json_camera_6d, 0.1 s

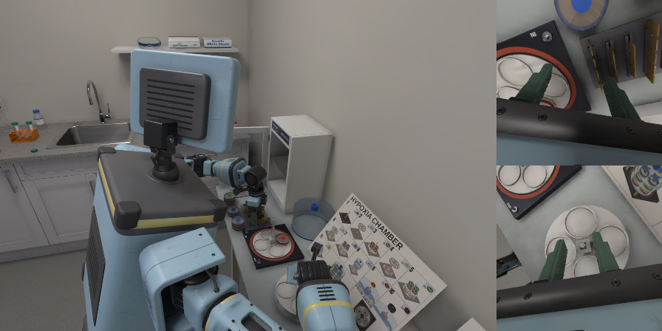R 173 366 864, 5 43 90, 99 11 -11, 37. L 39 225 1194, 4 88 47, 28 -46 84, 74. Base. Camera 850, 2 -87 -49
{"right": {"position": [0.173, 0.366, 0.864], "rotation": [0.143, -0.895, 0.423, 0.988, 0.107, -0.108], "gripper": 0.037}, "left": {"position": [0.039, 0.225, 1.194], "rotation": [-0.959, -0.095, 0.268, 0.280, -0.465, 0.840], "gripper": 0.074}, "base": [0.000, 0.000, 0.000]}

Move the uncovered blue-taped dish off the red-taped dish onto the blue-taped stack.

{"right": {"position": [0.173, 0.366, 0.864], "rotation": [0.143, -0.894, 0.424, 0.988, 0.107, -0.109], "gripper": 0.037}, "left": {"position": [-0.009, 0.220, 1.196], "rotation": [-0.960, -0.082, 0.266, 0.273, -0.460, 0.845], "gripper": 0.074}, "base": [0.000, 0.000, 0.000]}
